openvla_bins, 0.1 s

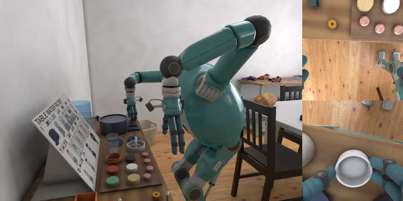R -132 115 1294, 2 97 22, 44 19 -88, 46, tips 0 -32 145, 12 32 146, -12 32 146. L 65 128 643, 1 97 22, -20 -22 96, 126, tips 0 75 145, 12 -74 147, -12 -74 147. Base. Camera 438, -2 -97 -23

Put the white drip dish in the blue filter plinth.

130 116 117 128 132 129 63 128 128 128 128 128 128 128 128 128 128 128 128 128 128 128 255 128 128 128 128 128 128 128 128 128 128 128 128
